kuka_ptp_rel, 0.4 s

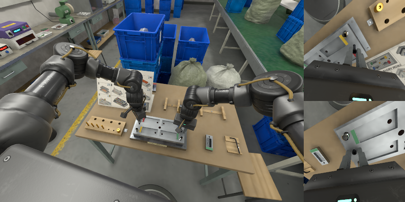R joints 88 0 -125 83 -56 2 0, 502 -47 97, 0 0 -100, 10 99 -1, 22. L joints 88 28 -116 103 -64 -8 123, 480 211 129, 0 0 -100, 66 75 0, 12. Torso joints 862. Base. Camera 125 23 755, 63 19 -76, 29 -96 0

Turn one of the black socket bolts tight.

L: PTP_REL {A1 -1.24, A2 -0.22, A3 -0.23, A4 -1.20, A5 0.73, A6 -0.69, A7 -0.94}
L: GRIP(0.0)
